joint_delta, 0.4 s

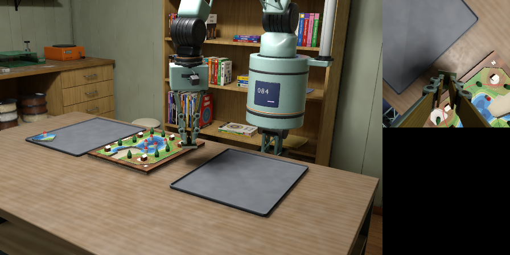R joints 0 52 101 2 28 -41, 819 5 894, -2 1 -100, 64 -77 -2, 14. Torso joints 239. Camera 1838 663 1298, -81 -51 -29, -54 84 2

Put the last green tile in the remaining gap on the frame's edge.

R565530410489550214486
